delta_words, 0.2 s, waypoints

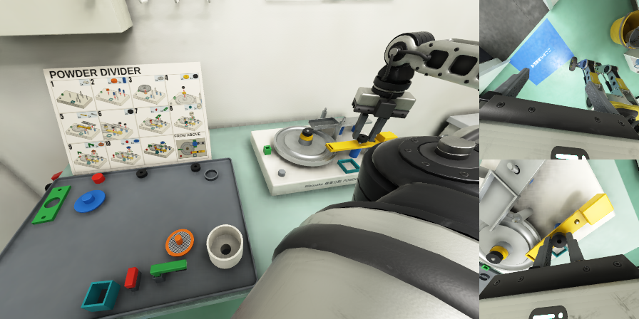R 344 298 432, 0 100 -1, 95 -1 -31, 28. L -428 225 -287, 0 100 0, 68 0 73, 110. Base. Head -47 42. Camera 422, 0 67 74, 100 0 0

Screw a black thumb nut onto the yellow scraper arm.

R down 3 close 12 L right 0 B500500500
